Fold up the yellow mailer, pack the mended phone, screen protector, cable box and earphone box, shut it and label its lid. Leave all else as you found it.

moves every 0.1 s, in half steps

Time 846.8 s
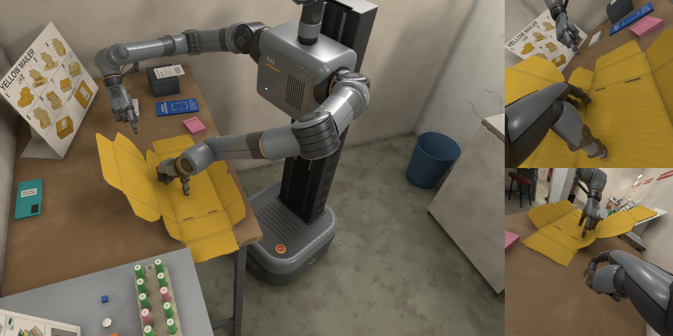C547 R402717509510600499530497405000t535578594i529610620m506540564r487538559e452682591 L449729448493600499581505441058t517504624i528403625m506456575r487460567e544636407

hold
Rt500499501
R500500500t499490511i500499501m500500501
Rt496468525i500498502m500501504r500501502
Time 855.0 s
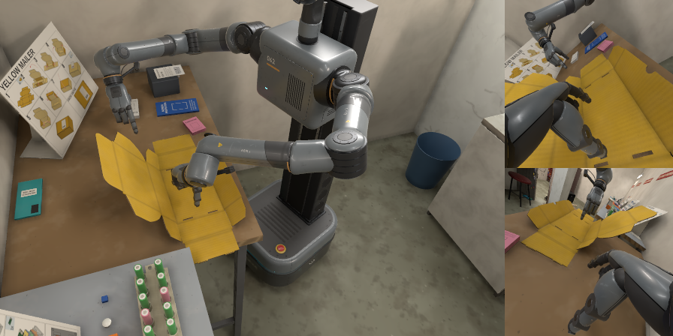C547 R402717510509600499529497404071t517487622i529606623m506544575r487540567e452682592 L463719433493600499555503417058t517504624i528403625m506456575r487460567e561643399

hold
hold
hold
Le501512498
Le508536494
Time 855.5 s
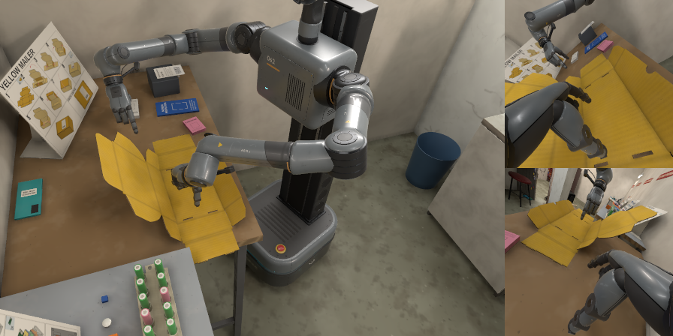C547 R402717510509600499529497404071t517487622i529606623m506544575r487540567e452682592 L463719433493600499555503417058t517504624i528403625m506456575r487460567e561643399

Le515562494
Re500500500 L500500500e516574495
L499500502e520602498
R501500498 Le515594505
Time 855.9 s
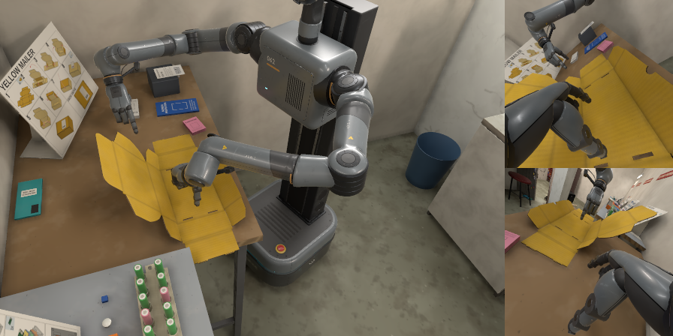C547 R402717510509600499529497404071t517487622i529606623m506544575r487540567e452682592 L463719433493600499555503417058t517504624i528403625m506456575r487460567e564658398

L500500500500500500500e509582511
Le505582516
Re499494504 Le500584523
L499500502e495586532
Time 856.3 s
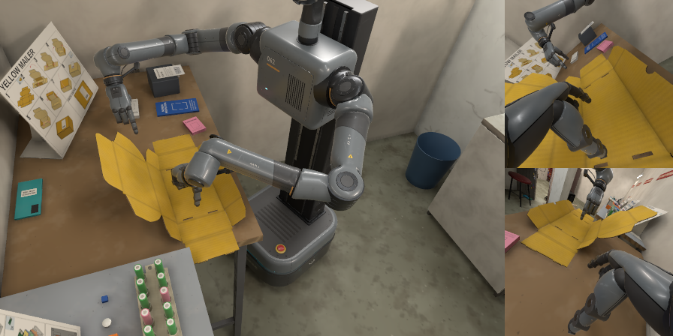C547 R402717510509600499529497404071t517487622i529606623m506544575r487540567e452682592 L463719433493600500556503417058t517504624i528403625m506456575r487460567e566676401

Le491584539
L500500500e486582546
L497498501e479580554
R499500502 L497498501498502499500e473574561
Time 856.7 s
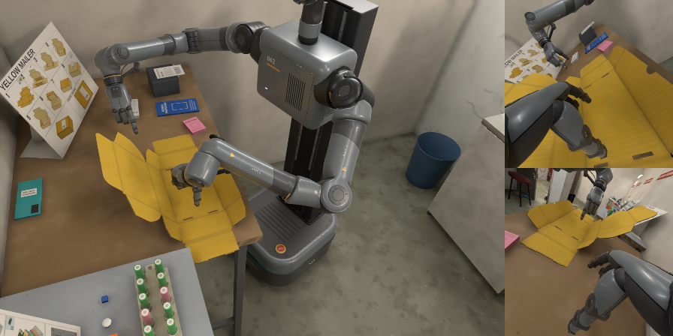C547 R402717509509600499529497404071t517487622i529606623m506544575r487540567e452681592 L463719433493600500556504417058t517504624i528403625m506456575r487460567e563695411

Le477552549
L499500502
hold
L500500500500500500500
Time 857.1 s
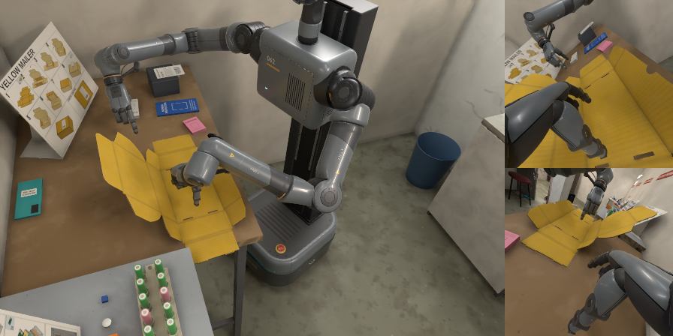C547 R402717510509600499529497404071t517487622i529606623m506544575r487540567e452681592 L463719433494600499555503417058t517504624i528403625m506456575r487460567e560701418

hold
hold
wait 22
L500504500
L499522497
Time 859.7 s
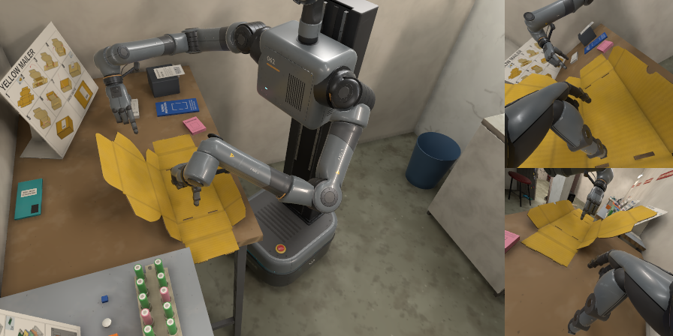C547 R402717510509600499529497404071t517487622i529606623m506544575r487540567e452681592 L463719433494600500555503417058t517504624i528403625m506456575r487460567e560701418

L499542497
L499544497
L498532499
L494516504499498502500
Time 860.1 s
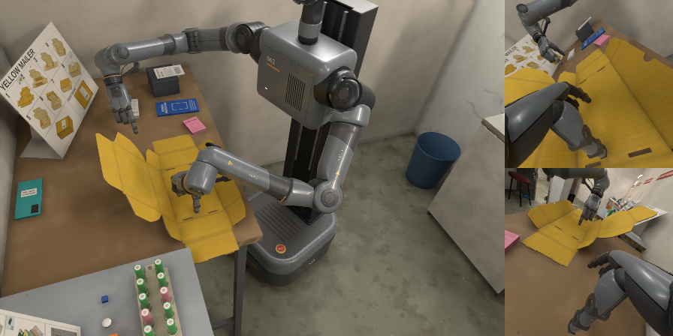C547 R402717510509600499529497404071t517487622i529606623m506544575r487540567e452681592 L463728432494600500555503417058t517504624i528403625m506456575r487460567e561703419

L490504511499496502500
L483498518500494500500
L478498522500490500500
L472500526500488500500
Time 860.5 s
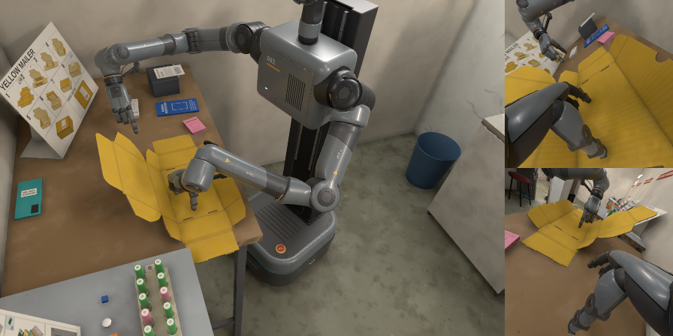C547 R402717510509600499529497404071t517487622i529606623m506544575r487540567e452681592 L459728436494600499560503420058t517504624i528403625m506456575r487460567e559704420

L468498531502488501500
L468498533501486503500
L467498535499484502500
L468498533500484500500
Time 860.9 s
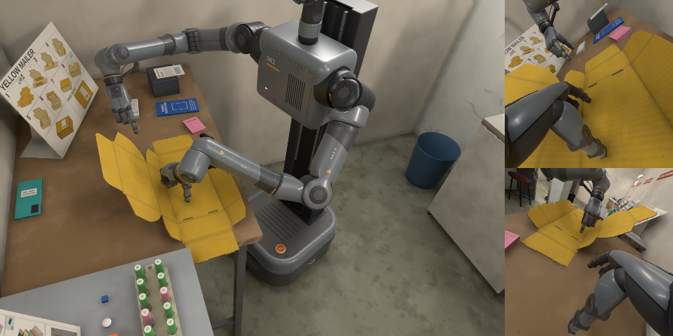C547 R402717510509600499529497404071t517487622i529606623m506544575r487540567e452681592 L452728443493600499568504427058t517504624i528403625m506456575r487460567e555705424

L468498531502486501500
L472500526501488503500
L477498524499490502500
L483498518500492500500
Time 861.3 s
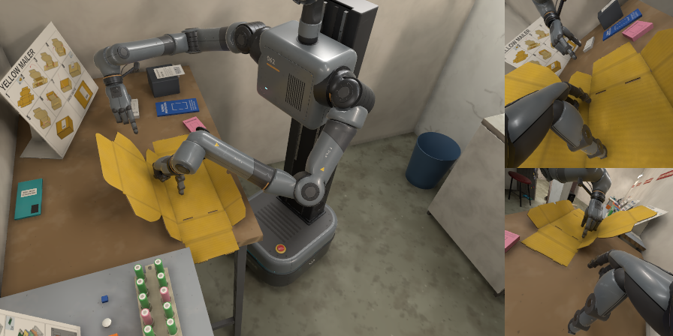C547 R402717510509600499529497404071t517487622i529606623m506544575r487540567e452681592 L446728449493600499574504433058t517504624i528403625m506456575r487460567e551705427

L490500511
L497502503500498500500
L503504499
hold
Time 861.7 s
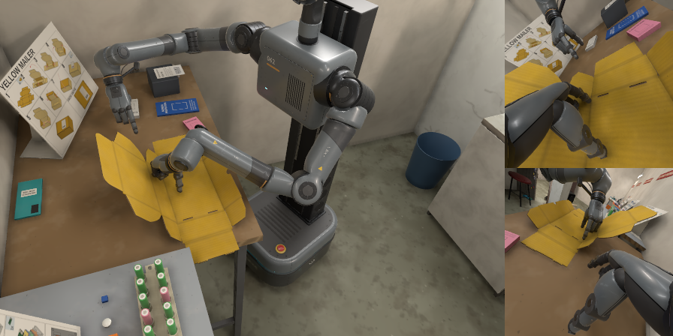C547 R402717510509600499529497404071t517487622i529606623m506544575r487540567e452681592 L445728450493600499576504435058t517504624i528403625m506456575r487460567e550705428

hold
hold
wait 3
Rt513503501i501505498m500500504
Rt543534499i502518491m500506525r500500514
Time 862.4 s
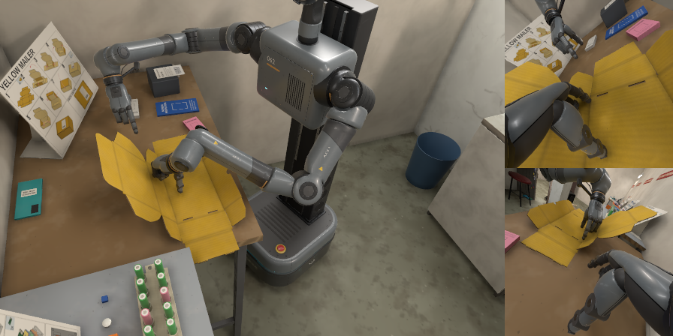C547 R402717510509600499529497404071t518487622i529606623m506544575r487540567e452681592 L445728450493600499576505435058t517504624i528403625m506456575r487460567e550706428

Rt559565484i503526484m500546549r499520543
Rt542587464i503529478m500598528r495568548
Rt498585454i502519483m500599496r492596518
Rr493576490
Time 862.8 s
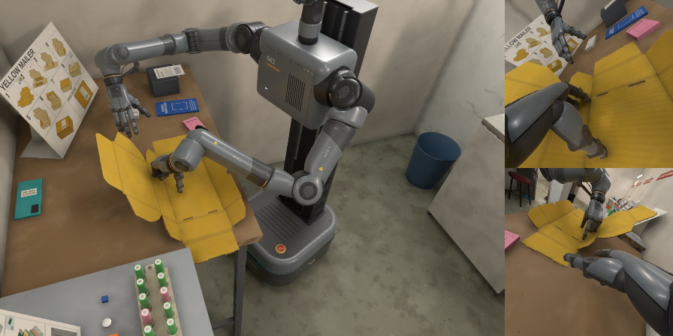C547 R402717510509600499529497404042t581577589i533639601m506633618r482603620e452681592 L445728450493600499576505435058t517504624i528403625m506456575r487460567e550706428

Rt481524486
Rt491505500i500498502m500498502r499508494
Rt495494509i499491509m500454523r502481511
Rt489487515i498479517m500405507r507427511
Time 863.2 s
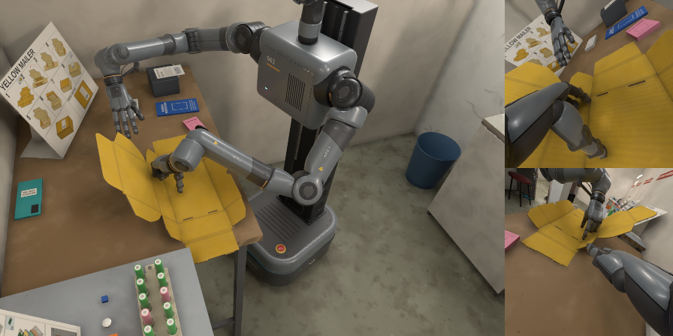C547 R402717510509600499529497404027t561600577i533640600m506647607r479637604e452681592 L445728450493600499576505435058t517504624i528403625m506456575r487460567e550706428

Rt481481515i497475517m500401459r508404473
Rt479483510i498483511m500441440r505430442
Rt486489506i499491505r501473452
Rt493494502i499494503
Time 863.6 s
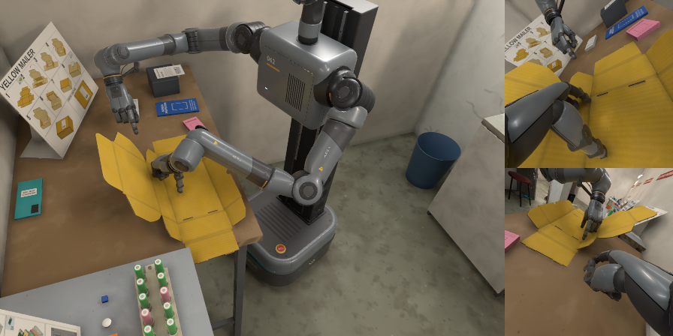C547 R402717510509600499529497404000t540581593i530615618m506540573r487537572e452681592 L445728450493600499576505435058t517504624i528403625m506456575r487460567e550706428

Rt497498501m500500496r500500494
R505500497r500501495 L503496499t500503500i500497500
R537500485499500497500 L519470494503510503500t501508499i501492499
R574502470496500494500 L538444488504524506500t501508498
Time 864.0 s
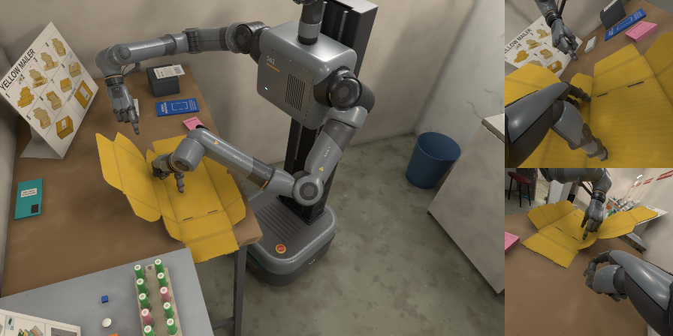C547 R405718508510599499529496404000t535578595i530610621m506540565r487537560e453682593 L446726450492600500574506433064t517508623i529399625m506456575r487460567e551705427

R594500460494498494500 L556452464504530506500
R597500457494498494500 L566476438505530504500t500502499e541496474
R594502458494498492500 L561502428505524504500
R594504460494498492500 L550518433506518502500
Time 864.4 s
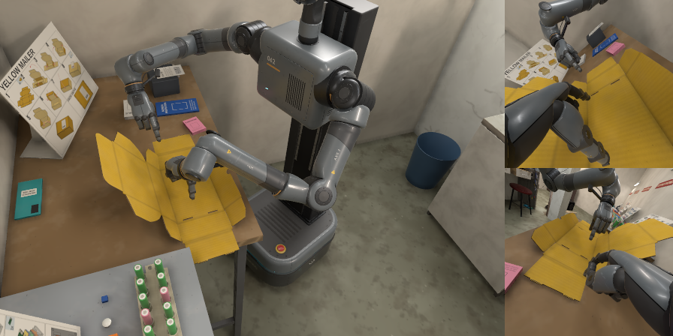C547 R426718499515599495530491405000t535578595i530610621m506540565r487537560e458685597 L459720439488599505558511420070t517513622i529395624m506456575r487460567e559704421

R594504460494498494500 L529534459
R594506460494498494500 L509544486
R587518456494498492500 L500532500
R576536450494498492500 L500512500498500499500
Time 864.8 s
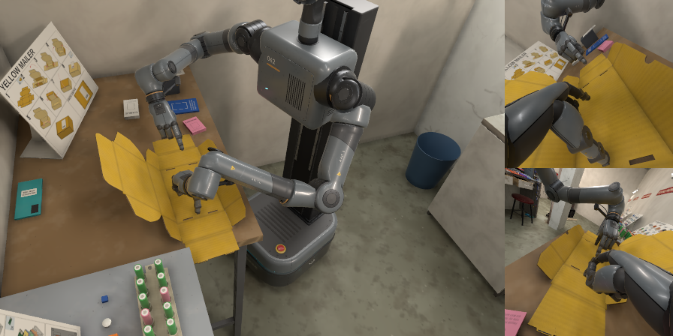C547 R446720490520598492531486406000t535578595i530610621m506540565r487537560e461689597 L462727434489599507555512417071t517513622i529395624m506456575r487460567e563706421

R552556452
R527572463
R510566478498500499500
R503546492
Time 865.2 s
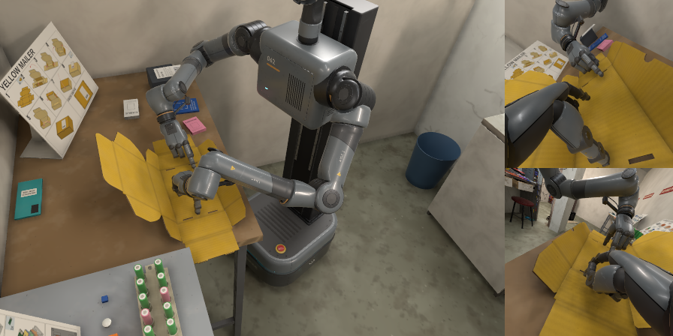C547 R454733481522597490531483407000t535578595i530610621m506540565r487537560e462696592 L462728434489599507555512417071t517513622i529395624m506456575r487460567e563706421

R500524500
hold
hold
Ri500496501
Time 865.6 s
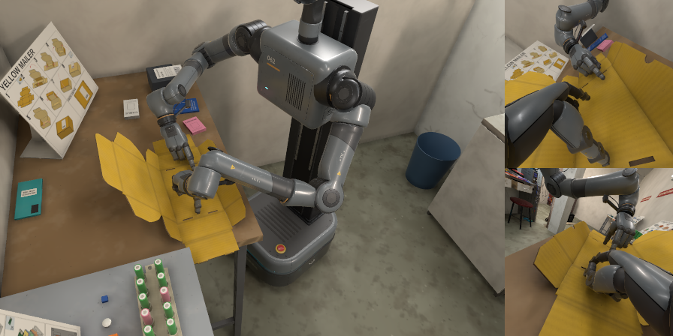C547 R454735481523597487531481407000t535578595i530613619m506540565r487537560e463697592 L462727434489599506555512417071t517513622i529395624m506456575r487460567e563705421

Ri499495502
L501500498
hold
Ri499494502
hold
Ri499493503
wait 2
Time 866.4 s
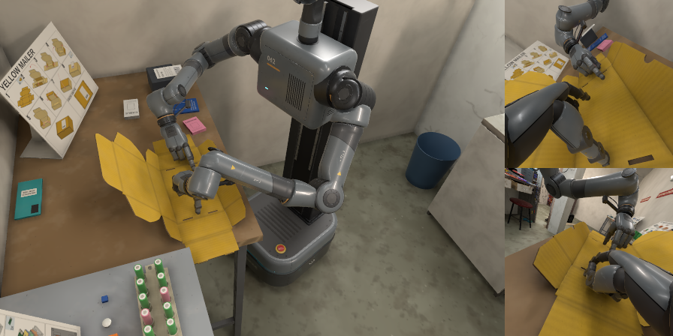C547 R454735481523596487531480407000t535578595i530612620m506540565r487537560e463697592 L463727434489599506555512417071t517513622i529395624m506456575r487460567e563706421

R491512508506498502500i499493503 L492500504
R481510513506496502500 L486500510502496501500
R466510518507494504500 L480500516502492501500
R454510523507490504500i499489504 L473500523500490500500
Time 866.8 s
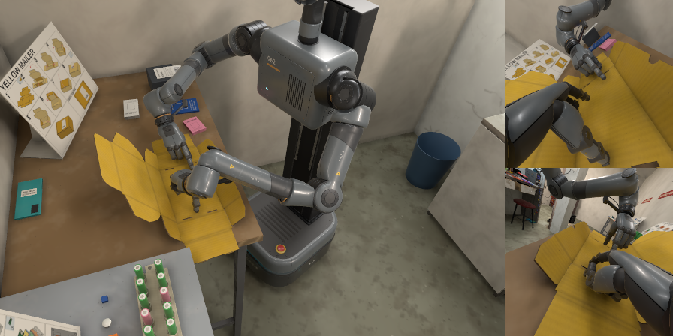C547 R451735483523597488534480408000t535578595i530615619m506540565r487537560e462696592 L460727436488599507557513419071t517513622i529395624m506456575r487460567e562706422

R446510528506488502500 L469500530500490500500
R439510530506488502500i499487504 L466500531500488500500
R437508531506486502500i499486505 L464500532502486501500
R434508533506486502500i498485505 L463498534501484503500
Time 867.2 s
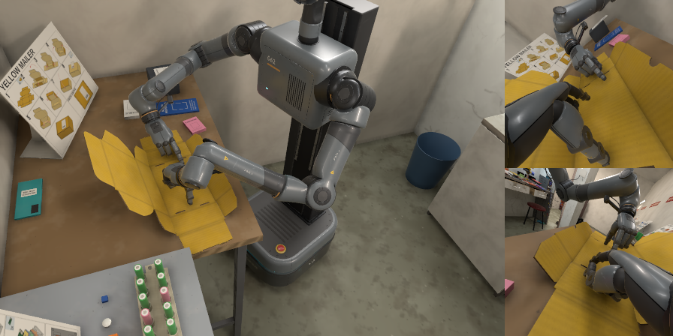C547 R440735488524597491543481412000t535578595i530614619m506540565r487537560e459695590 L453727442488599506565513425071t517513622i529395624m506456575r487460567e557707424

R437510531505486504500 L465500535499484502500
R440510528505486504500i498485505 L466500531500486500500
R447510526506488502500i498484505 L469500528502488501500
R454510523506490502500i498483505 L475500523500488500500
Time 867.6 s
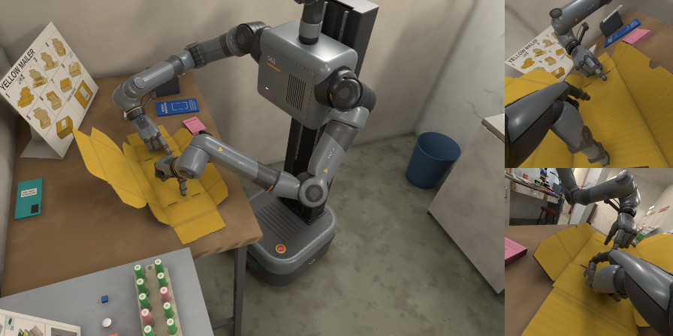C547 R428735493525597493552480417000t535578595i530613619m506540565r487537560e455693585 L446727449487599505572513432071t517513622i529395624m506456575r487460567e553707428

R464510518505492504500i498483505 L482500517500492500500
R477510513505494504500i498483505 L488500511500496500500
R489512507i498483505
R497512503i498482505 L501502498
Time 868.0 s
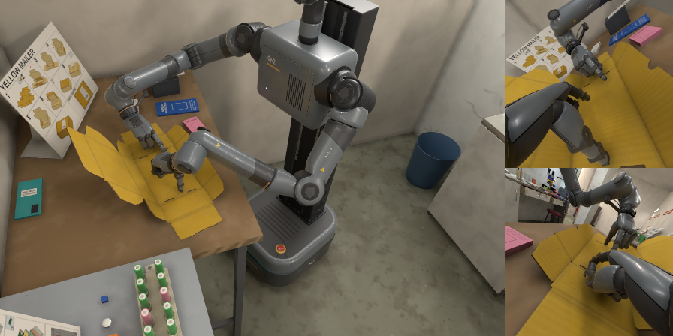C547 R424735495525597494556480419000t535578595i530612620m506540565r487537560e453692583 L444727452487599505575513435071t517513622i529395624m506456575r487460567e551708429

R497512501 L504502495
hold
hold
R496514505
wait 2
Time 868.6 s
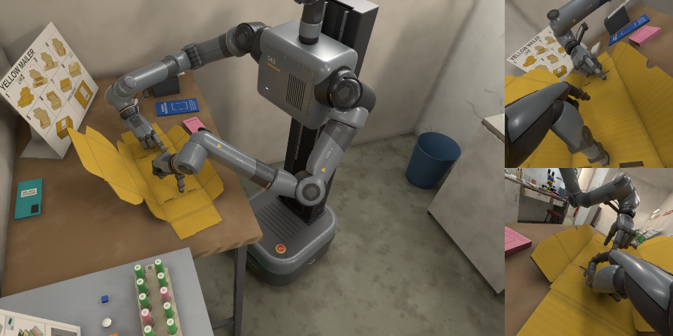C547 R424735495526596494556480419000t535578595i530610620m506540565r487537560e453693582 L444727451486599505575513435071t517513622i529395624m506456575r487460567e552708429

hold
L496502501
hold
L496502499
hold
Ri498485505
L497500501
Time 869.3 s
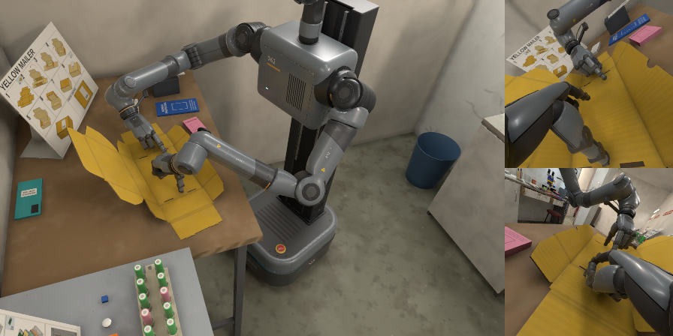C547 R424735495526596494556480419000t535578595i529609621m506540565r487537560e453693582 L444727451486599505575513435071t517513622i529395624m506456575r487460567e552708429

hold
hold
Ri499486504 L496502499
hold
Ri499487504 L498502499
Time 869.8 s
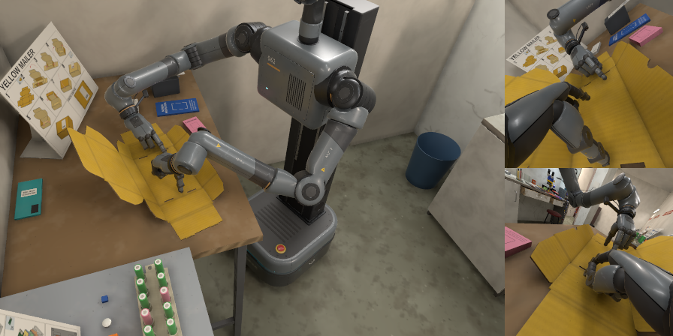C547 R424735495526596494556480419000t535578595i529610621m506540565r487537560e453693582 L444727451486599505575513435071t517513622i529395624m506456575r487460567e552708429

hold
Ri499487503
Ri499486503
Ri499488503
Ri499487503
hold
hold
hold
Ri499486504
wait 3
Ri498485505
hold
Ri499486505
hold
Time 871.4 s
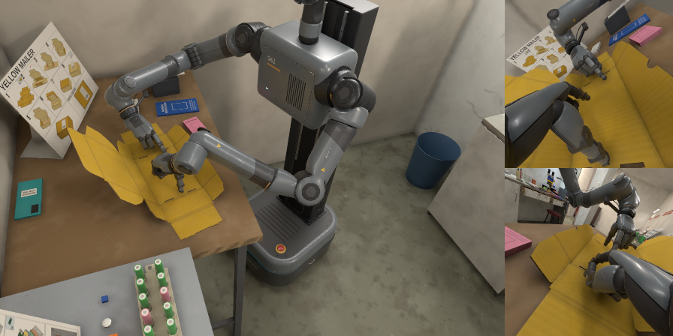C547 R424735495526596494555480419000t535578595i529610621m506540565r487537560e453693582 L444727451486599505575513435071t517513622i529395624m506456575r487460567e552708429

hold
Ri499487504
Ri499486504
Ri499486503
hold
Ri499488503
Ri499487503
hold
Ri499487504
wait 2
R496514505
